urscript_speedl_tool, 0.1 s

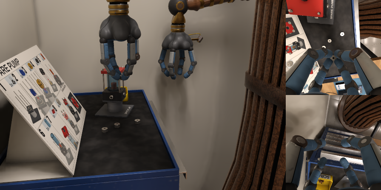R 144 279 1160, 0 100 0, -43 0 -90, 62, tips 0 -40 179, 41 0 179, -1 41 178, -40 0 179. L -72 199 833, 0 100 1, 78 0 63, 13, tips 0 16 179, 16 0 179, 0 -16 178, -17 0 179. Base. Camera 382, -1 31 95, 100 2 0

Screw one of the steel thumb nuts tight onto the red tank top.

speedl(in_tool([-0.004, -0.002, 0.002, 0.00, 0.00, 0.00]), a=5) # right
rq_move(174) # right
set_thumb([0.000, 0.000, 0.000]) # right
set_index([0.000, 0.000, 0.000]) # right
set_middle([0.000, 0.000, 0.000]) # right
set_ring([0.000, 0.000, 0.000]) # right
speedl(in_tool([0.135, 0.031, -0.086, 0.00, 0.00, -0.93]), a=5) # left
rq_move(255) # left
set_thumb([0.000, 0.000, 0.000]) # left
set_index([0.000, 0.000, 0.000]) # left
set_middle([0.000, 0.000, 0.000]) # left
set_ring([0.000, 0.000, 0.000]) # left
set_base([0.000, 0.000, 0.00])
